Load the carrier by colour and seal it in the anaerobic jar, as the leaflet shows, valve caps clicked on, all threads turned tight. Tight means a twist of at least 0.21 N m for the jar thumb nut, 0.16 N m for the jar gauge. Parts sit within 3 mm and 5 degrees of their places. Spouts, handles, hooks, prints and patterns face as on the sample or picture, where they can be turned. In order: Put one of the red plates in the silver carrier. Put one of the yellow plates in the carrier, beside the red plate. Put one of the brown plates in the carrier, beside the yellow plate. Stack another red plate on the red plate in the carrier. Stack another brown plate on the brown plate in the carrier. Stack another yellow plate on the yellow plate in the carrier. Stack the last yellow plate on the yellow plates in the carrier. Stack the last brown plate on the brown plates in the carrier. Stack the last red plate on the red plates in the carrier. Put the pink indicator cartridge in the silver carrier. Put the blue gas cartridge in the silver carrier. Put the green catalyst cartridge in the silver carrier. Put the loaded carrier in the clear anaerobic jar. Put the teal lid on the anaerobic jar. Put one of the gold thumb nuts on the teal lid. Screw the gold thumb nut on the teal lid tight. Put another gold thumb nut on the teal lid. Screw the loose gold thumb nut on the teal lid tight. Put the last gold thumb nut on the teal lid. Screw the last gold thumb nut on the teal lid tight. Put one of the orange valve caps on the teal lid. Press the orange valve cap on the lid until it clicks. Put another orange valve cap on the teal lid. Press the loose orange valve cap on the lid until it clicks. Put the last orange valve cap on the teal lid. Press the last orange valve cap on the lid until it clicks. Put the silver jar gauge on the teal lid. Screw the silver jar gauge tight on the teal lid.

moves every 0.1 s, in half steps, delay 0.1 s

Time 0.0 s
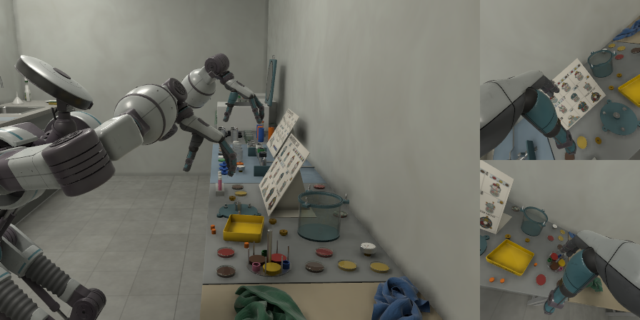C514 R476584565499600500599501483119t521486652i530630654m506630655e418555461 L502564691500600500401500516119t521514652i530370654m506370654e405582747

hold
R500496500 L500496500
R500488500e508514505 L498488500e506498496
R498476500e513518509 L498476500e509494493
R498466500e513512511 L500466500e511488491
R498458500e511500511 L500458500e517480487
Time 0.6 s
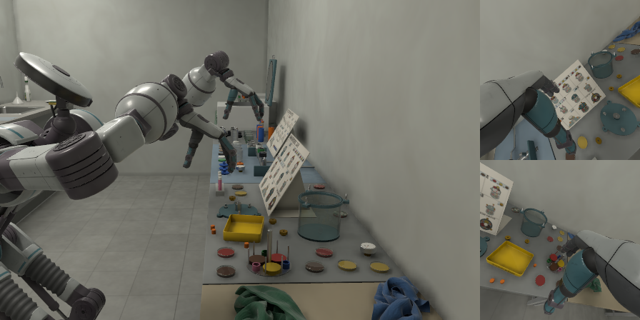C514 R476579565499600500599501483119t521486652i530630654m506630655e420557462 L501560691500600500401500516119t521514652i530370654m506370654e407580745

R500446502500500498500e509488513 L498446500e515470487
R500444500e507482513 L498444500e515464487
R500450500e505478512 L500450500500500498500e511464489
R500454500e503476510 L500452500e507466491
R500456500e503474510 L500454500e505462492
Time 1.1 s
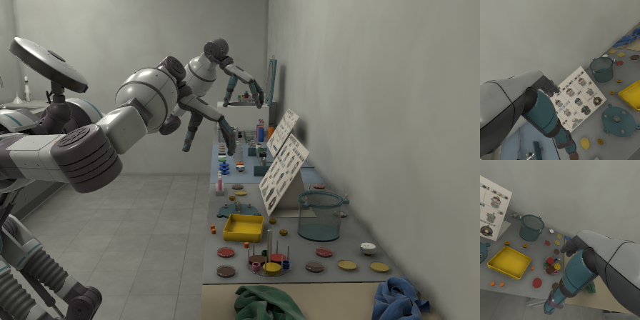C514 R476565565500600500599500483119t521486652i530630654m506630655e422552465 L501546691501600500401501516119t521514652i530370654m506370654e410572742

R500450500e501470510 L500450500e507458491
R500450500e501468510 L500450500e507458491
R500454500e499468508 L500454500e505460494
R500460500e501472508 L500460500e503464494
R500460500e498472506 L500462500e502464494
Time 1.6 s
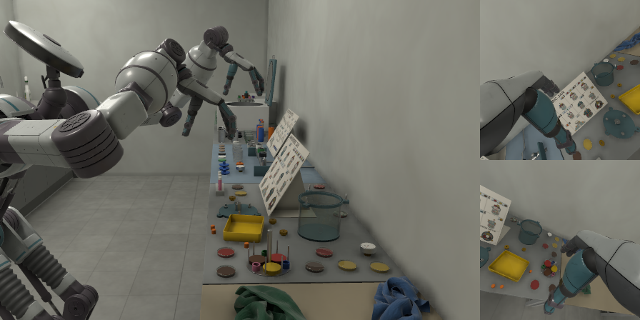C514 R476554565500600500599500483119t521486652i530630654m506630655e422546467 L501535691500600500401501516119t521514652i530370654m506370654e412563741

R500452502e499468508 L500452500e503458494
R500454500e499468508 L498452500e503458494
R500462500e497472506 L498460500e500464496
R500460500500500498500e497470506 L500460500e500464494
R500456500e495468508 L500458500e500460494
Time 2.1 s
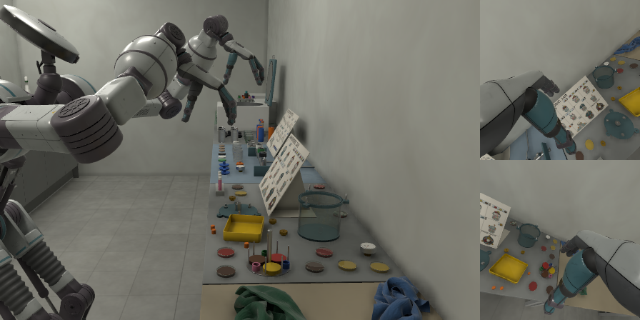C514 R476542565500600500599500483119t521486652i530630654m506630655e421537469 L501523691501600500401501517119t521514652i530370654m506370654e412552739

R498456500e495468508 L500456500e498458494
R498456500e495468508 L500456500e498456494
R500462500e493472509 L500460500e498460494
R500462500e493474511 L500462498e496462494
R502466500e491478513 L502466498e495464492
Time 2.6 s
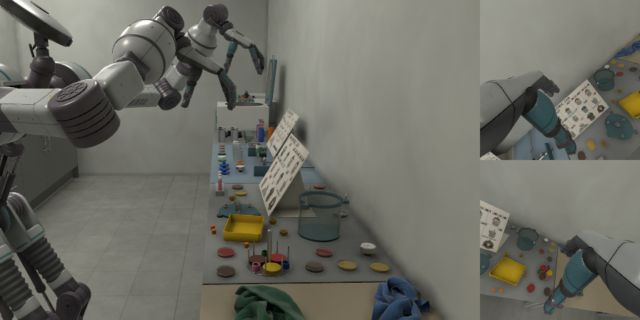C514 R476531565501600500599499483119t521486652i530630654m506630655e419529471 L501511691501600500401501516119t521514652i530370654m506370654e412541737

R502476500e487482511 L502476500e490466495
R502490500498500502500e491496511 L504490500500500502500e492478495
R502502500e499512510 L504502500e500494494
R502510500500500502500e505520508
hold
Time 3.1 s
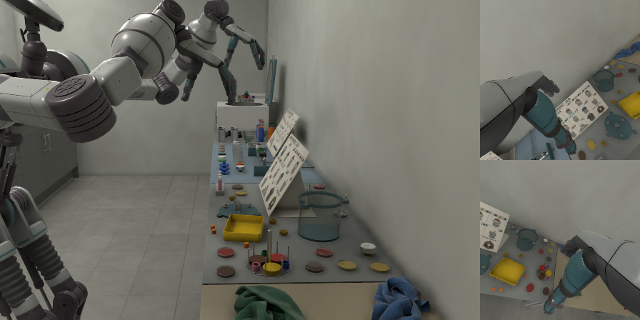C514 R476530565499600500599501483119t521486652i530630654m506630655e418530473 L502510691499600500401499517119t521514652i530370654m506370654e411537736

R502492500 L500492500
hold
hold
Li499500500m500506500
Li496500500m500535495
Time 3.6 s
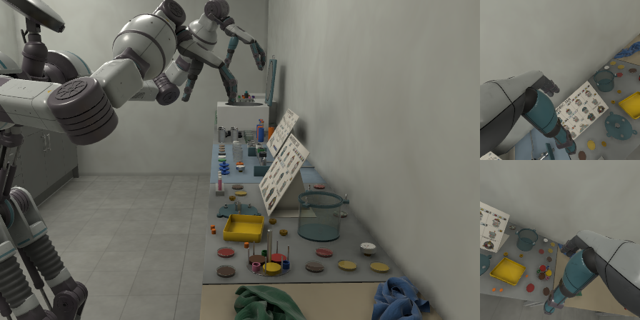C514 R476529565499600500599501483119t521486652i530630654m506630655e418529474 L501509691500600500401500517119t521514652i530370654m506371654e411537736

Li494500499m501564471
Li493500499m502562449
Lm503537447
Lm502513468
hold
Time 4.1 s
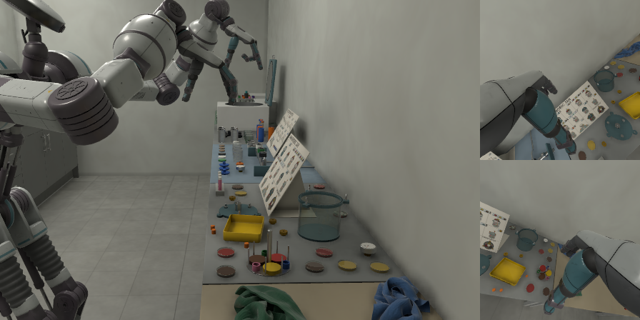C514 R476529565499600500599501483119t521486652i530630654m506630655e418529474 L502509691500600500401500517086t522514652i522370653m508444597e411537736

Lm500501496
hold
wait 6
R498500498 Lt500497501i500503501
R491500487500504500500e488482481 L499498490t500499500i500501500e500494500
R482500471500506500500e473464462 L498502478500502500500t500499501i500501501e500492500
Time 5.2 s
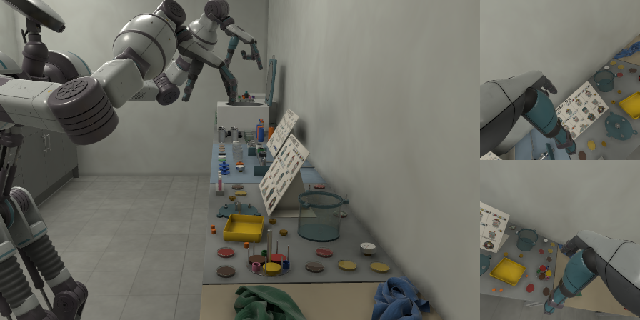C514 R476529565499600500599501483119t521486652i530630654m506630655e417528472 L502509691500600500401500517084t522513652i522372653m509445593e411537736

R468496450500510500500e455448439 L494524456500504500500e498506500
R456498433500514500500e440440425 L493552438500506500500t500497501i500503501e494524500
R445500418502518500500e421430412 L492578424500508500500t500498501i500502501
R443498410502520500500e404422409 L493582418500508500500t500497501i500503501
R438498407500520502500e395420414 L493586416500508500500
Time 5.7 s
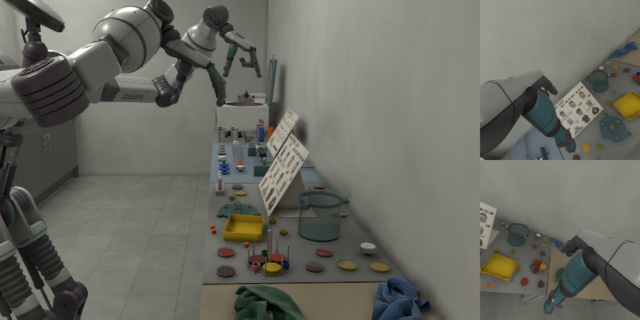C514 R466529549500600500596500471119t521486652i530630654m506630655e400512453 L500521677500600500402500521080t521510653i522373654m509445593e410543736

R438496407500520502500e391428423 L493584416500508500500t500498500i500504501
R438502407500520502500e398458432 L493590416500508500500t500498500i500504501
R440500407500520502500 L493588416498508500500t500492502i500510502m500500498
R440498407500520502500 L495584416498508500500t500499500i500502500m500501500
R440500407500520502500 L495588416500508500500t500497500i500501500m500501500
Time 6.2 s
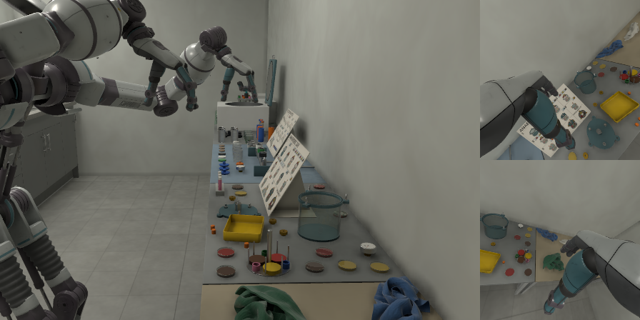C514 R450529526500600500589500455119t521486652i530630654m506630655e374504436 L499543656500600500404500528071t522505654i522382656m509445592e411554732

R440500407500520502500 L495588416500508500500t500487502i500511502m500500498
R440500409500520502500e408514459 L493586416500508500500t500501499i500500499m500499500
R445498418498518502500e413510463 L493586418500508500500t500501499i500499499
R452498430498516500500 L493586418500508500500t500504498i500495498m500500502
R466502449498512502500 L493590418498508500500t500499499i500501499
